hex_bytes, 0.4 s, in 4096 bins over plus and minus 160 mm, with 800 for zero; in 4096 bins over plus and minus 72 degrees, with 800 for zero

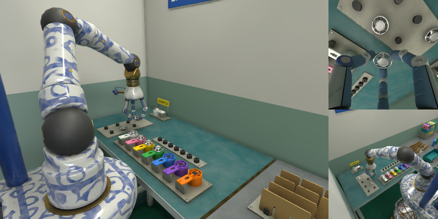R -142 336 889, 0 100 1, 68 -1 73, 38, tips 0 -27 147, 23 13 147, -24 14 147. Base. Camera 416, 0 32 95, 100 1 0

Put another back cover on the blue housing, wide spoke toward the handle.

39F6637B1805807660D70800800800800800800800800800800800800
